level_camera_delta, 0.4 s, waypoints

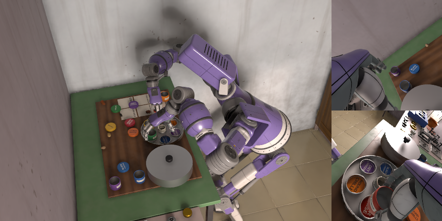R -101 1288 1455, -2 99 10, 18 10 -98, 45, tips 15 14 124, 23 75 125, 6 75 125, -10 43 56. L -80 1100 1098, 0 100 0, 98 0 18, 96, tips 15 12 123, 21 -106 124, 4 -106 125, -13 -107 122. Base. Camera 1396, -3 67 75, 100 5 0

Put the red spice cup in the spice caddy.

R501517500500500500485t501520497i499490498m500490498r500500500 L500500500 B500500500
